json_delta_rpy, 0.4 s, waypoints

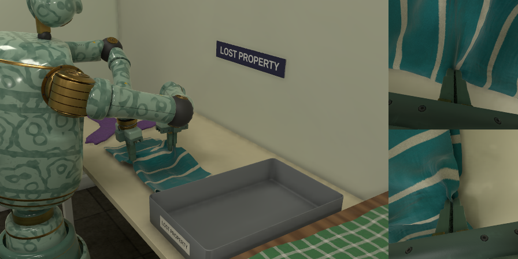R 518 5 40, -1 2 -100, 100 -5 -1, 3. L 356 4 43, 10 2 -99, 4 -100 -1, 2. Base. Camera -235 -1272 704, 52 77 -37, 83 -55 1

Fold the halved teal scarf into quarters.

{"right": {"position": {"x": 5.4, "y": 16.2, "z": 44.2}, "rotation": {"roll": 1.8, "pitch": -0.4, "yaw": 0.3}, "grip": 0.05}, "left": {"position": {"x": 0.1, "y": 17.4, "z": 42.5}, "rotation": {"roll": 2.3, "pitch": 1.1, "yaw": -0.5}}, "base": {"forward": -0.1, "left": -0.1, "turn_left": 0.0}}
